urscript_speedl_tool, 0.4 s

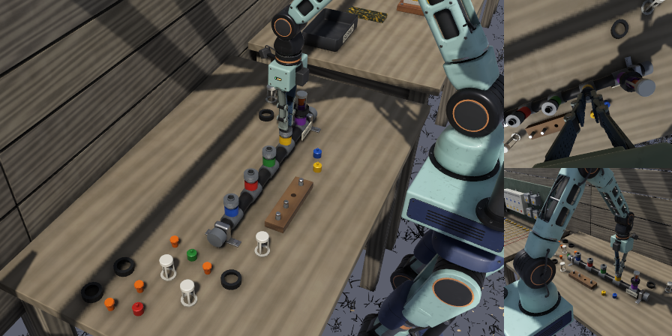R 80 884 1217, 0 100 0, 53 0 85, 14. Base. Camera 1004, -1 65 76, 100 1 0

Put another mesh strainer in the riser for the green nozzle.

speedl(in_tool([-0.002, -0.003, -0.022, 0.00, 0.00, 0.00]), a=5)
rq_move(214)
set_base([0.000, 0.000, 0.000])
